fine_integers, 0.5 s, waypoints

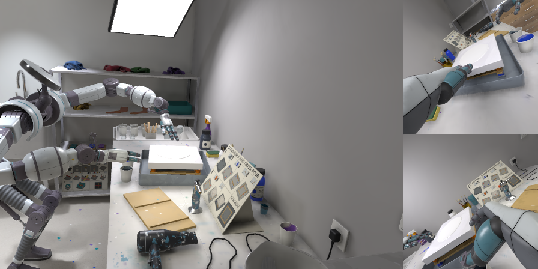R 721 -327 963, 35 86 -37, 93 -36 4, 77, tips 22 9 153, 30 106 154, 6 107 154. L 904 160 921, 5 -4 -100, -48 87 -6, 35, tips 73 -128 92, 38 -177 119, 6 -190 126. Base. Camera 938 -1931 1560, 10 96 -27, 99 -8 8
72133,-32677,96331,-17948,-12595,-12487,7692,2158,934,15316,3032,10620,15434,573,10712,15432,90388,15963,92137,-7774,30022,-782,3523,7254,-12800,9182,3790,-17743,11886,603,-18983,12600,0,0,0

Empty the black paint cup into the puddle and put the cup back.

67715,-32734,92731,-17538,-11310,-13453,7660,2157,938,15382,2942,10664,15427,570,10769,15430,90446,16029,92077,-7776,30021,-758,3634,7221,-12818,9174,3777,-17770,11862,671,-18898,12564,-17,41,-3
